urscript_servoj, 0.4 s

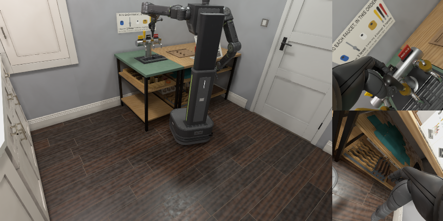R joints -40 13 0 84 1 -11 -1, 164 -299 660, -7 -18 -98, 99 13 -10, 81, tips 13 -10 103, 18 89 104, 3 90 105, -11 90 102, -24 88 86. L joints 99 65 -113 101 59 -52 60, 569 343 1080, -2 0 -100, -98 -17 1, 22, tips 13 -20 105, 20 -54 105, 5 -55 105, -8 -34 54, -18 -33 49. Torso joints 862. Base. Camera -1662 829 1515, 80 -25 -55, -27 -96 5
servoj([-0.6957, 0.2240, 0.0000, 1.4575, 0.0100, -0.2005, -0.0169]) # right
rq_move(0) # right
set_thumb([0.013, -0.010, 0.103]) # right
set_index([0.018, 0.089, 0.104]) # right
set_middle([0.003, 0.090, 0.105]) # right
set_ring([-0.011, 0.090, 0.102]) # right
set_little([-0.024, 0.088, 0.086]) # right
servoj([1.7221, 1.1272, -1.9667, 1.7550, 1.0268, -0.9118, 1.0446]) # left
rq_move(186) # left
set_thumb([0.013, -0.020, 0.105]) # left
set_index([0.020, -0.054, 0.105]) # left
set_middle([0.005, -0.055, 0.105]) # left
set_ring([-0.008, -0.034, 0.054]) # left
set_little([-0.018, -0.033, 0.049]) # left
set_torso([0.862])
set_base([0.000, 0.000, 0.0000])

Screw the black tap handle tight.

servoj([-0.6956, 0.2238, 0.0001, 1.4582, 0.0097, -0.2017, -0.0170]) # right
servoj([1.6069, 1.1441, -1.8262, 1.4685, 1.9318, -0.7766, -0.5561]) # left
rq_move(235) # left
set_thumb([0.015, -0.044, 0.097]) # left
set_index([0.018, -0.042, 0.101]) # left
set_middle([0.004, -0.043, 0.100]) # left
set_ring([-0.008, -0.034, 0.051]) # left
set_little([-0.017, -0.034, 0.046]) # left
